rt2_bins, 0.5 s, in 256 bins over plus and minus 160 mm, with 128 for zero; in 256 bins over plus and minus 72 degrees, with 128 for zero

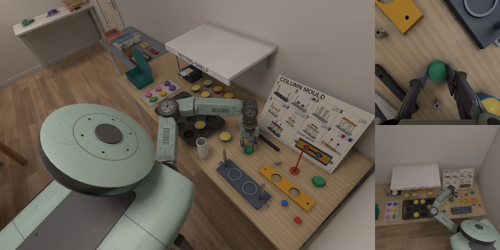R 662 -150 851, -13 -7 -99, -48 87 0, 42. Base. Camera 51 -365 1764, 49 48 -73, 54 -82 -18

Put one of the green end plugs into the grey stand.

0 93 113 172 128 128 128 186 128 128 128
